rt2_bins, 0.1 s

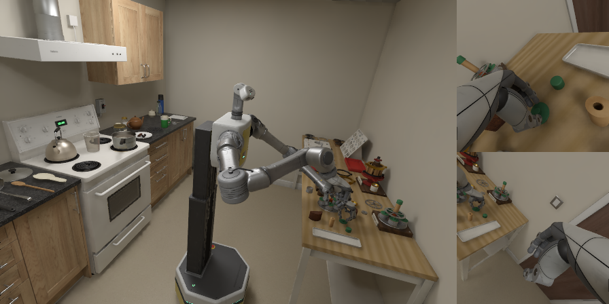R 588 -390 1242, 0 0 -100, 96 30 0, 33, tips 15 26 134, 25 75 135, 7 75 135, -11 43 71. L 797 111 874, 0 0 -100, -97 26 0, 24, tips 15 -30 134, 25 -69 136, 7 -70 135, -11 -43 71. Base. Camera 360 -1341 1772, -22 90 -37, 96 28 9

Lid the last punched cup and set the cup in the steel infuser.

0 128 128 128 128 128 128 175 128 128 128 128 128 128 128 128 128 128 128 128 128 128 126 128 128 128 216 128 128 128 128 130 128 128 129 128 128 128 128 128 128 128
